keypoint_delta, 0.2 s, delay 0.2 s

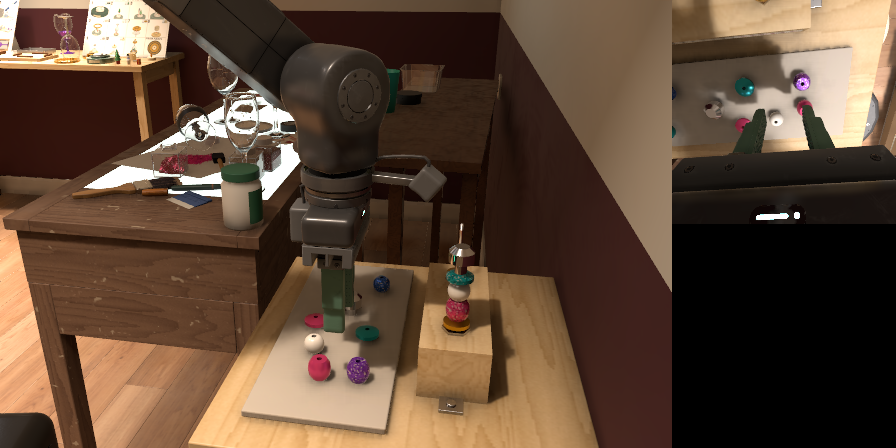R 2 328 565, 1 100 0, -19 0 -98, 41. Camera 1204, 0 38 92, 100 0 0

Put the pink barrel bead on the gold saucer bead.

R480517475498500500498500500
